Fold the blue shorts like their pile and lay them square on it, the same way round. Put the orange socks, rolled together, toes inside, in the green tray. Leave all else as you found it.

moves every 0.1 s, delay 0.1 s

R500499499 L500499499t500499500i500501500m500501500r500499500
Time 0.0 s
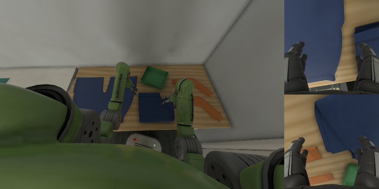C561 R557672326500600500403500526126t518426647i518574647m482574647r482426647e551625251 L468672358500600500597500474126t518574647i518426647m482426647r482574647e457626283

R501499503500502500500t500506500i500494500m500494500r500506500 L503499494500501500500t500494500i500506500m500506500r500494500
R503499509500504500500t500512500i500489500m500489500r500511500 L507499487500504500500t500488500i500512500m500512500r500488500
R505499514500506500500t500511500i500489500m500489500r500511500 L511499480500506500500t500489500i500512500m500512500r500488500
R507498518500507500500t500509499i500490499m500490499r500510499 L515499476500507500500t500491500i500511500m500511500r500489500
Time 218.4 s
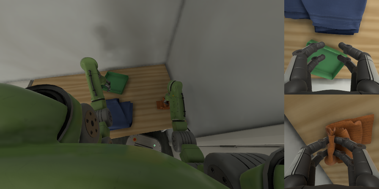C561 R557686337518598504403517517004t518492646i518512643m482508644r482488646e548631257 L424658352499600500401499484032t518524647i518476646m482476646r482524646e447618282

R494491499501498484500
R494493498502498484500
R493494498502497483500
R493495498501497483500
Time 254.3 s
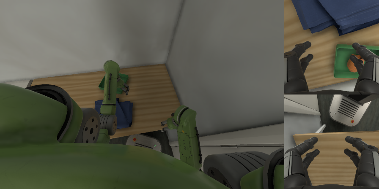C561 R546666283500600500401500485066t519459647i518541647m482541647r482459646e552622208 L457661348499600500403499522100t518558647i518442647m482442647r482558646e455618271

L527499472
L527500472499499499500
L526500472499498499500
L526500472
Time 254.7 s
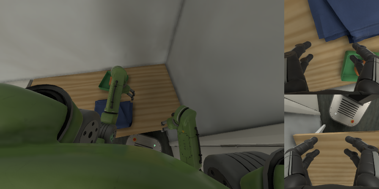C561 R546666283500600500401500485066t519459647i518541647m482541647r482459646e551622209 L469661336499600500402499521100t518558647i518442647m482442647r482558646e454616261

L527501472500499499500
L527501472500498499500
L526501472
L524502473499499500500
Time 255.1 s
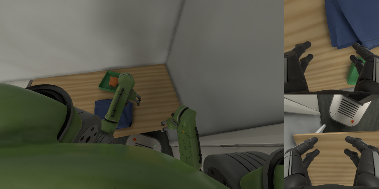C561 R546666283500600500401500485066t519459647i518541647m482541647r482459646e551622209 L481661324500600501402499518100t518558647i518442647m482442647r482558646e451615254

L522502476499499500500
L521502478499499499500
L518502480499499499500
L515502483
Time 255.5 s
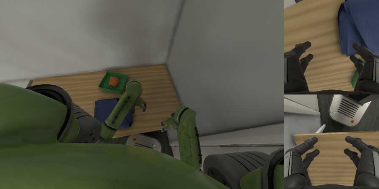C561 R546666283500600500401500485066t519459647i518541647m482541647r482459646e551622209 L490662314499600500401499517100t518558647i518442647m482442647r482558646e447613251

L513501486
L508501492
hold
L500500500500499500500
